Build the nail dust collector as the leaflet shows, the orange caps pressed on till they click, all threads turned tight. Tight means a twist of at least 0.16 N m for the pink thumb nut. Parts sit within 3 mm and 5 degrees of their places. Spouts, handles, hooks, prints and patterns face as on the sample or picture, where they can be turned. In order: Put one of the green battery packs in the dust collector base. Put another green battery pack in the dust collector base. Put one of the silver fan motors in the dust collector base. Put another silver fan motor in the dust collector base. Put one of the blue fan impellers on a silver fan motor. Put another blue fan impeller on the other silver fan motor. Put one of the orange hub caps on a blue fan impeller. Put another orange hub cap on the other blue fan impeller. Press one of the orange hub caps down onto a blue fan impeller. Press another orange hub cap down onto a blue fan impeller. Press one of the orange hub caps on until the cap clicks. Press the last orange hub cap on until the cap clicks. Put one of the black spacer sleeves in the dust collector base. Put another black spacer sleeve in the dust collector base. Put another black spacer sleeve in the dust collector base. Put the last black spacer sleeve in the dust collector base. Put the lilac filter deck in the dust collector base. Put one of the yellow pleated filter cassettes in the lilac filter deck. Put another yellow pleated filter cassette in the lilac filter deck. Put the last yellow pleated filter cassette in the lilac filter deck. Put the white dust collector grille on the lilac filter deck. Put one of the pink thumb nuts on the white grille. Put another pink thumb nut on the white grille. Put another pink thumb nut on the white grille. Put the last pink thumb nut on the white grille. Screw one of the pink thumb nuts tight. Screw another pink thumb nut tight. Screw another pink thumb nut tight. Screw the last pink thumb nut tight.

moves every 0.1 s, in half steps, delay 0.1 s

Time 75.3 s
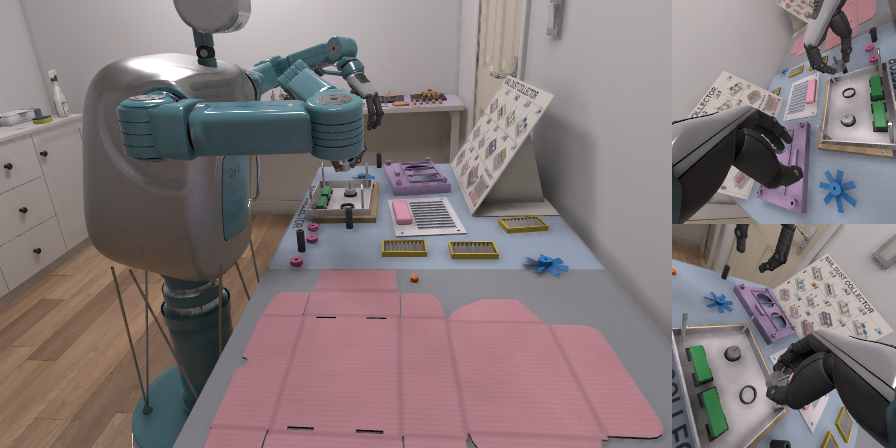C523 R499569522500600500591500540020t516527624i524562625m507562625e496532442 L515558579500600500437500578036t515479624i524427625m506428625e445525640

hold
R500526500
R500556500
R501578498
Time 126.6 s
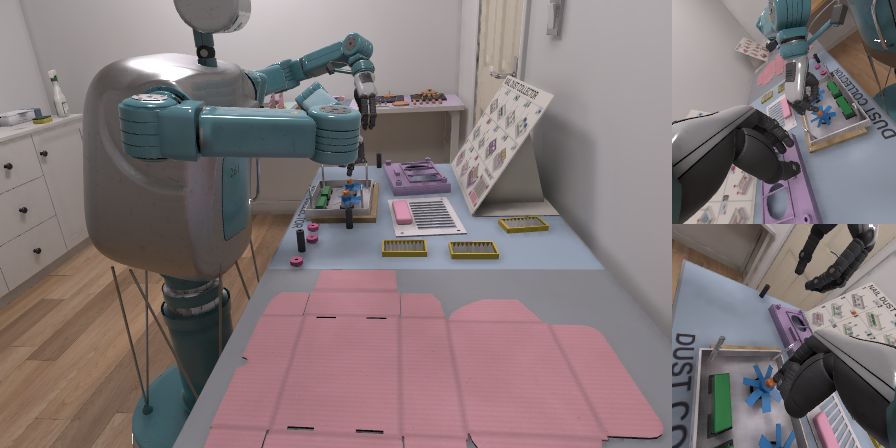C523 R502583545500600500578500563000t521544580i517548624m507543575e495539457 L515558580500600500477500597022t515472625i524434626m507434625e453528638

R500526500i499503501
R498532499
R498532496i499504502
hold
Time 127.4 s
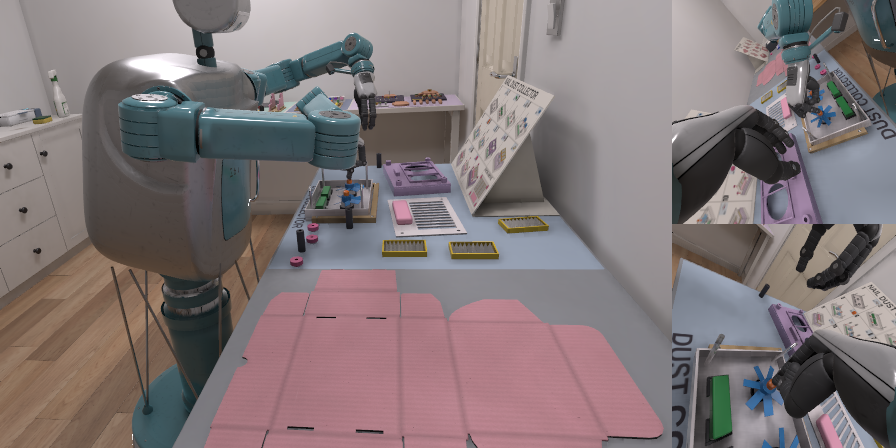C523 R502584546501600502578498562000t521544580i518543623m507543575e495540457 L515558580500600500477500597022t515472625i524434626m507434625e453528638

R493536496i498509503
R493538496
hold
Ri499508502
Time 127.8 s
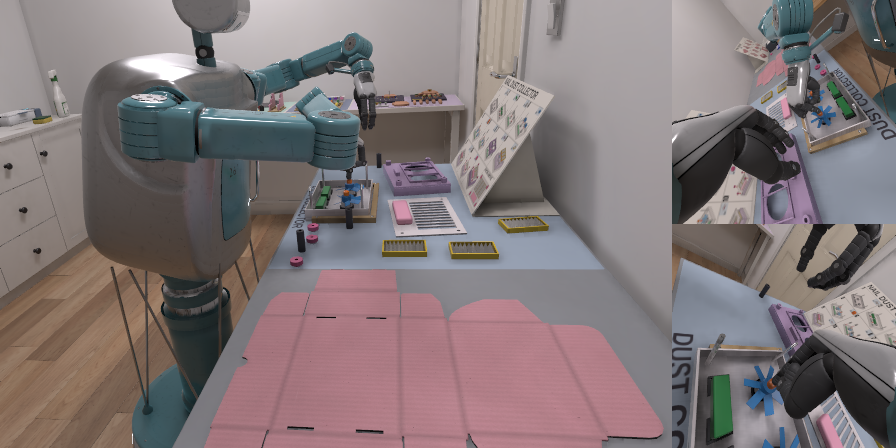C523 R502584546501600502578498562000t521543580i518543623m507543575e494541457 L515558580501600500477500597022t515472625i524434626m507434625e453528638

Ri499509502
R496528495
R496508495i498510503
R498490496i498510503
R498476499i498511503e502478501
R500472500
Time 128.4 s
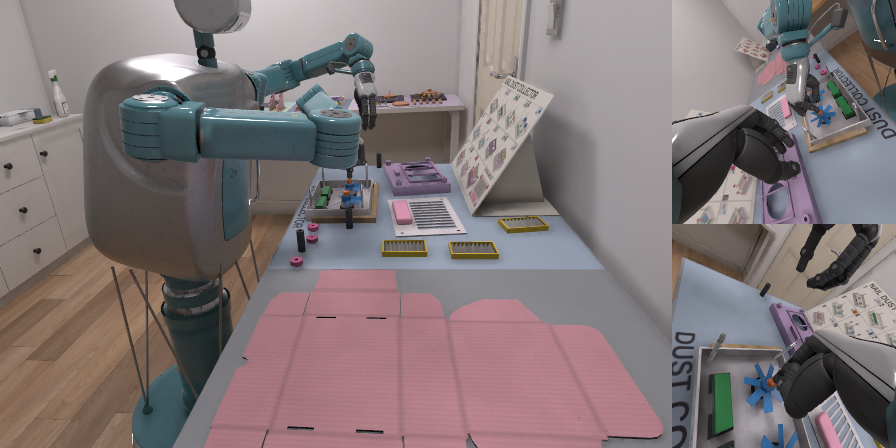C523 R502583545500600500578500563000t521544580i517549625m507543575e495540457 L515558580500600500477500597022t515472625i524434626m507434625e453529638

Ri500500501
Ri500497499
Ri501496499
hold
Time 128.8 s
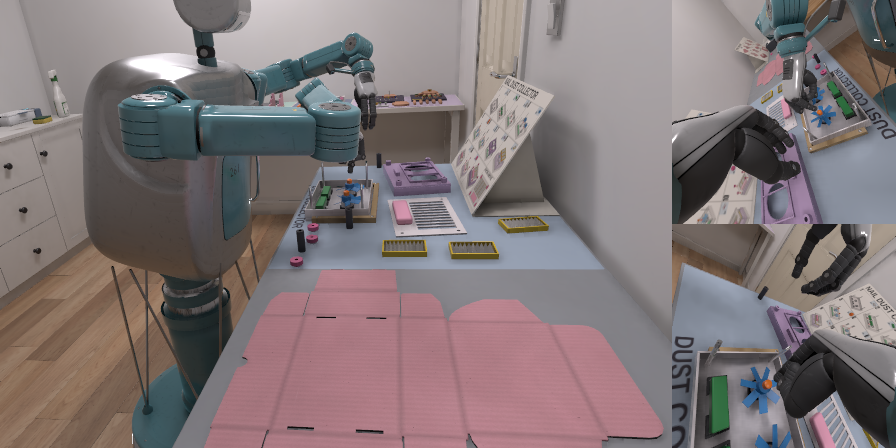C523 R502580545500600500578500563000t521544580i517549625m507543575e495537457 L515558580500600500477500597022t515472625i524434626m507434625e453528638

hold
R498512499
R498522499
R501522498
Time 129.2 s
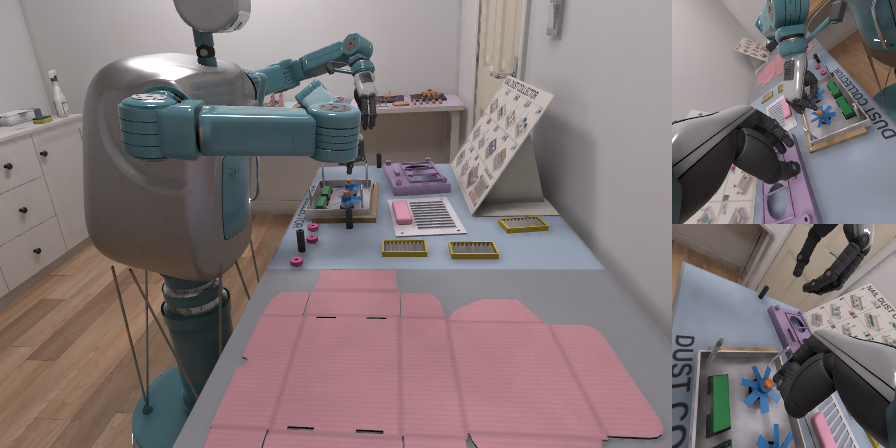C523 R501581545500600500578500563000t521544580i518548625m507543575e495537457 L515558580500600500477500597022t515472625i524434626m507434625e453528638

R501518498
R500518500
R498520499
R498526499
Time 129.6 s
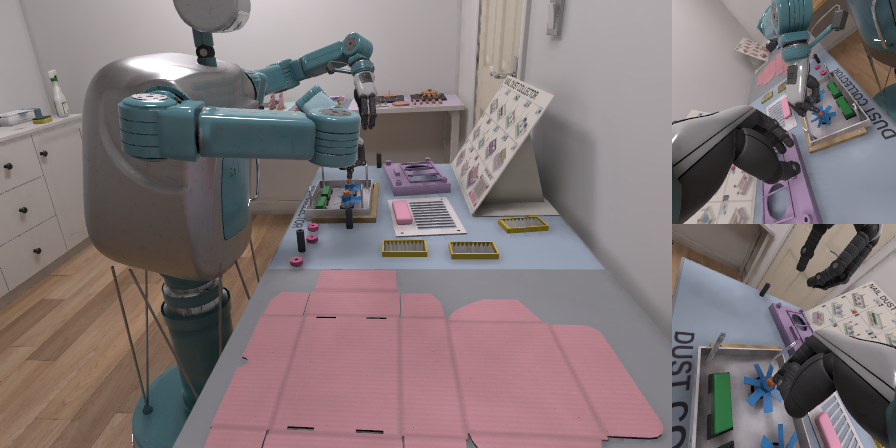C523 R502584545501600501578499562000t521544580i518547624m507543575e495539456 L515558580501600500477500597022t515472625i524434626m507434625e453528638

R498532499i499502501
R497532498
hold
Ri499503501
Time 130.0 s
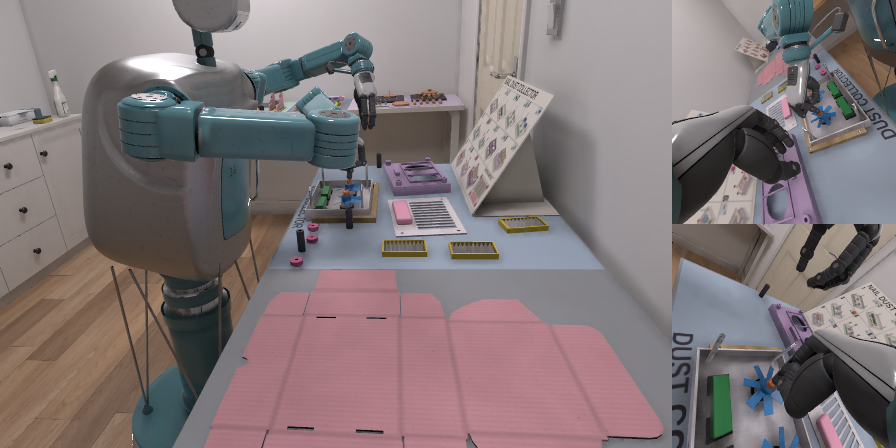C523 R502584546501600502578498562000t521544580i518544623m507543575e494540456 L515558580500600500477500597022t515472625i524434626m507434625e453528638

hold
Ri499504501
R496532495
R496536495i498507502
R496538495i498509503
hold
R502502501500500500500
Ri498508502
